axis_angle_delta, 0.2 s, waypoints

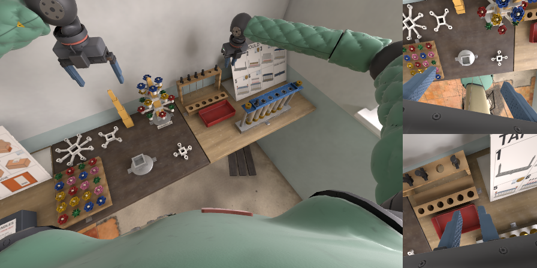R 881 -243 273, 20 6 -98, 26 -97 0, 28. L 588 252 471, 0 0 -100, 0 -100 0, 110. Base. Camera 134 -8 841, 52 -6 -85, -12 -99 0

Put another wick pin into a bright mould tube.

right position: 5.1 2.3 -0.6; rotation: -0.01 -0.03 -1.00 13.1
left position: 0.0 0.0 -0.1
base: 0.0 0.0 0.0
